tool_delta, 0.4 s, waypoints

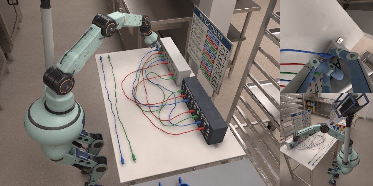R 124 980 1505, 42 90 12, 87 -44 23, 29, tips 0 28 102, 17 9 146, -17 9 146. Base. Camera 1037, 0 68 73, 100 0 0

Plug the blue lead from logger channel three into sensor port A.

R499486496501499501499t500500500i500500501m500500501
